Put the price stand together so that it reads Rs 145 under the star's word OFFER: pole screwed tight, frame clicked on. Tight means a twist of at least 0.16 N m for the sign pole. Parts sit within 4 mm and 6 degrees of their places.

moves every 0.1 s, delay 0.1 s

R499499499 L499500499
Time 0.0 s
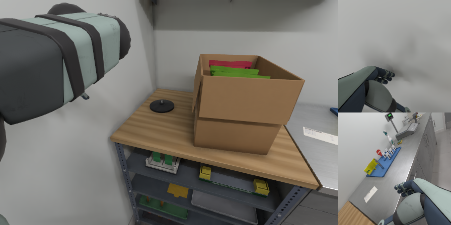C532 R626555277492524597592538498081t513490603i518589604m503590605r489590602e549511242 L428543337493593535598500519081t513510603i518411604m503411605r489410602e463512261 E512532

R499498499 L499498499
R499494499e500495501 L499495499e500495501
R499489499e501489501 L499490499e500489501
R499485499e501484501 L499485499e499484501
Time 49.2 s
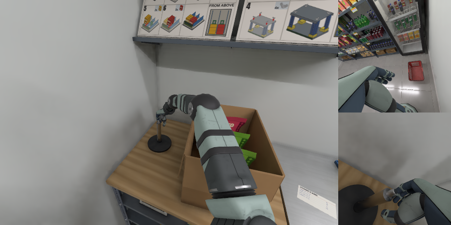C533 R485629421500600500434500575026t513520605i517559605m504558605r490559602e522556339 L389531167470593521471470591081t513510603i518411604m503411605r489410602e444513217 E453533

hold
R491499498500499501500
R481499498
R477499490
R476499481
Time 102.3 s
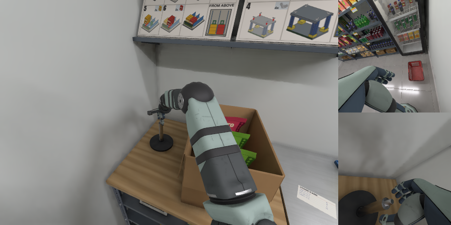C533 R485620419499600500474500597051t512510604i518573606m503574605r490568602e515544332 L389531167470593521471470591081t513510603i518411604m503411605r489410602e444513217 E453533

R500489500t501500500i499497500m500498500
Ri500497500m500497500
Ri500497500m500497500
Rm500497500
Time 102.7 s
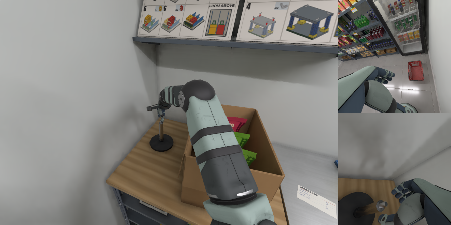C533 R485618419499600500474500597048t513510604i518569606m503571605r490569602e515543331 L389531167470593521471470591081t513510603i518411604m503411605r489410602e444513217 E453533

Rm500497500
R502493497
R503485494
R505474490
R506464486
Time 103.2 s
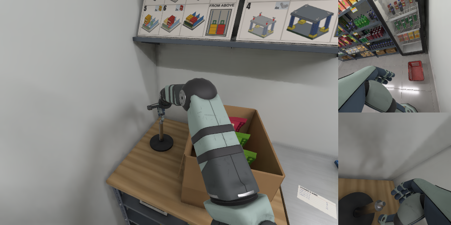C533 R485614418499600500474500597046t513510604i518569606m503569606r490569602e516539329 L389531167470593521471470591081t513510603i518411604m503411605r489410602e444513217 E453533

R508456484
R509452483
R509451482
R509451482
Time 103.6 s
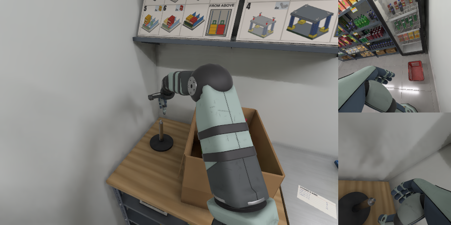C533 R489595412499600500474500597046t513510604i518569606m503568606r490569602e521528320 L389531167470593521471470591081t513510603i518411604m503411605r489410602e444513217 E453533

R509454484
R508459486
R505468489
R504478492
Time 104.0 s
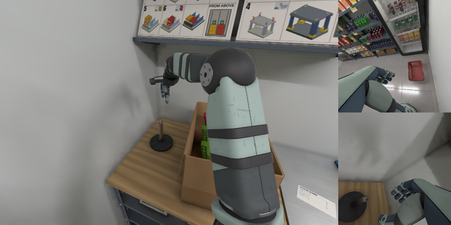C533 R492576405499600500474500597046t513510604i518569606m503568606r490569602e523521312 L389531167470593521471470591081t513510603i518411604m503411605r489410602e443513217 E453533

R503488495
hold
hold
hold
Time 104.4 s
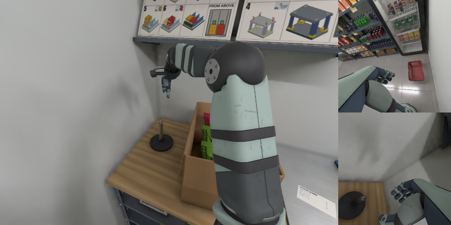C533 R493572404500600500474500597046t513510604i518569606m503568606r490569602e524520311 L389531167470593521471470591081t513510603i518411604m503411605r489410602e443513217 E453533

hold
R500499498
hold
hold
R500500499
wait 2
B499500499
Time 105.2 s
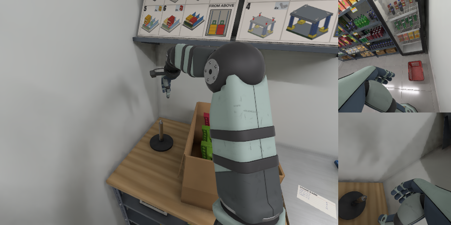C533 R493572404500600500474500597046t513510604i518569606m503568606r490569602e524520311 L389531167470593521471470591081t513510603i518411604m503411605r489410602e444513217 E453533

B492499496
B481498491
B470498486
B459497480
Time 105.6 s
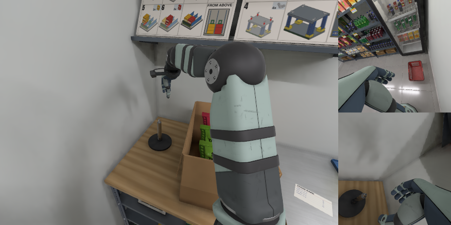C533 R494573403500600500474500597046t513510604i518569606m503568606r490569602e529519307 L389531167471593521471471591081t513510603i518411604m503411605r489410602e448513214 E453533

B450496476
B443496472
B438496470
B435496468
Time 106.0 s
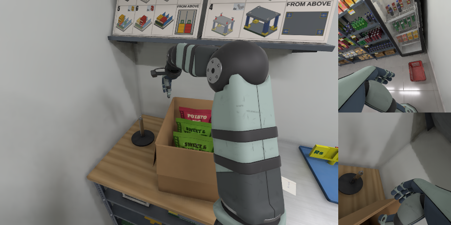C533 R493572404499600500474500597046t513510604i518569606m503568606r490569602e528520308 L389530166470593521471470591081t513510603i518411604m503411605r489410602e447513215 E453533

B435496468
B437496469
B440496471
B446496474
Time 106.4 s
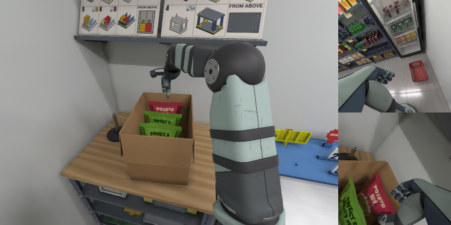C533 R493572404500600500474500597046t513510604i518569606m503568606r490569602e527520309 L389531167470593521471470591081t513510603i518411604m503411605r489410602e445513216 E453533

B454497477
B464497482
R496500500500500500500 B474498487
B485499493
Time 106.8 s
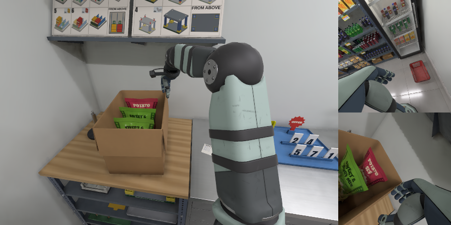C533 R492572404499600500474500597046t513510604i518569606m503568606r490569602e523520311 L388531167470593521471470591081t513510603i518411604m503411605r489410602e442514218 E453533

B495498497
B498492496
B496482492
B492472487
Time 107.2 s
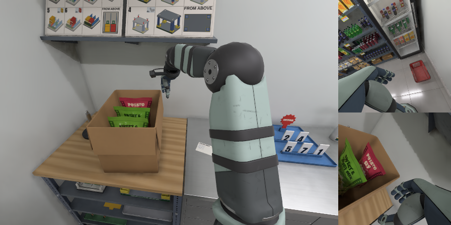C533 R493572404500600500474500597046t513510604i518569606m503568606r490569602e527520313 L389532168471593521471470591081t513510603i518411604m503411605r489410602e446513219 E453533

R511500501 B489463483
B486456479
B484450476
B483445473
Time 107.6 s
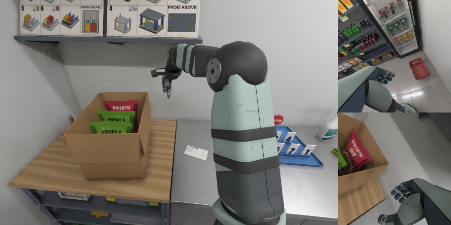C533 R494572404499600500475500597046t513510604i518569606m503568606r490569602e528520312 L390531167470593521471470591081t513510603i518411604m503411605r489410602e447513220 E453533

B483443472
B482442471
B482442472
B482443473
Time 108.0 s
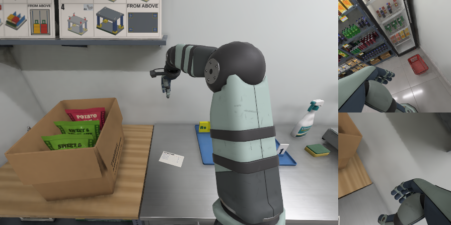C533 R493572404500600500474500597046t513510604i518569606m503568606r490569602e524520310 L389531167471593521471470591081t513510603i518411604m503411605r489410602e444513217 E453533

B483447474
B485453476
B488460480
B490467484
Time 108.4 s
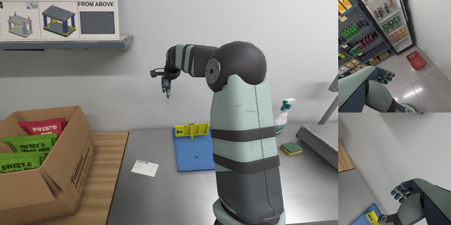C533 R493573404499600500474500597046t513510604i518569606m503568606r490569602e524520311 L389530167470593521471470591081t513510603i518411604m503411605r489410602e443513217 E453533

B493476489
B496486493
hold
hold
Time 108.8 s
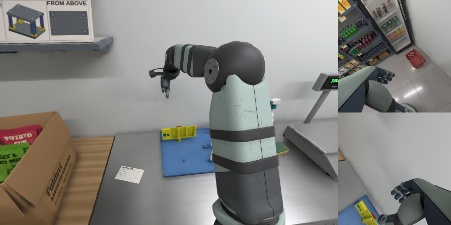C533 R492573403499600500474500597046t513510604i518569606m503568606r490569602e522520309 L388530167470593521471470591081t513510603i518411604m503411605r489410602e442513216 E453533

hold
hold
hold
hold
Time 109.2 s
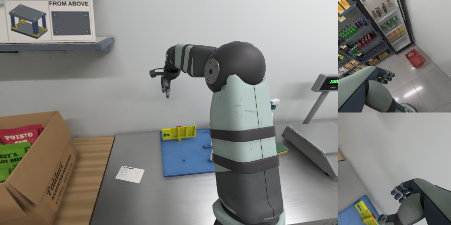C533 R493572404500600500474500597046t513510604i518569606m503568606r490569602e525520311 L389531167471593521471470591081t513510603i518411604m503411605r489410602e444513218 E453533

hold
hold
hold
R502506500500500501500
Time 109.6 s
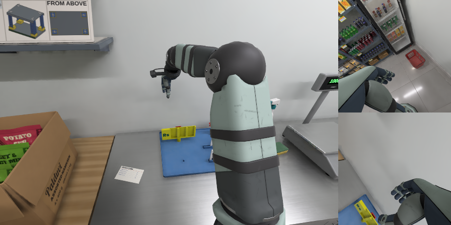C533 R493572404499600500474500597046t513510604i518569606m503568606r490569602e524520310 L389531167470593521471470591081t513510603i518411604m503411605r489410602e443513217 E453533

R506515504499501503500
R510526509499502506500
R513535513498502509500
R516541515497503511500
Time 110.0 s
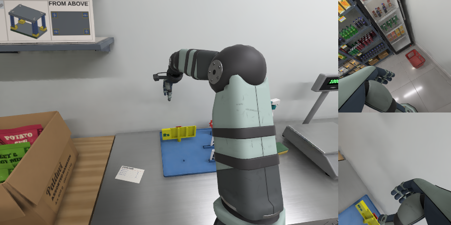C533 R496581407493600499476500597046t513510604i518569606m503568606r490569602e529524316 L389531167471593521471470591081t513510603i518411604m503411605r489410602e444513217 E453533

R517544516497503513500
R517545516497504515500
R516544515497504515500
R516545515497504515500
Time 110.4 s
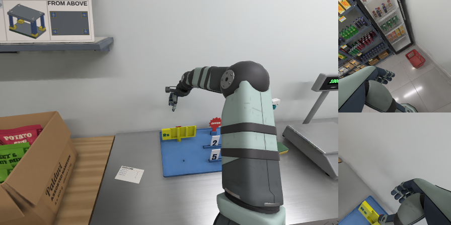C533 R502600414473596494481500598046t513510604i518569606m503568606r490569602e541536327 L389531167470593521471470591081t513510603i518411604m503411605r489410602e443513217 E453533

R516544516497504515500
R516544516497503514500
R515542515498503512500
R512536511498503509500
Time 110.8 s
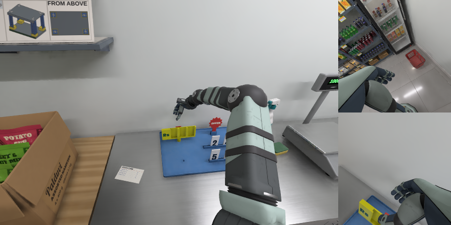C533 R508619422453588491486502599046t513510604i518569606m503568606r490569602e550554336 L389531167470593521471470591081t513510603i518411604m503411605r489410602e443513217 E453533

R508528507499502506500
R503520503500501504500
R500514499
R499506498
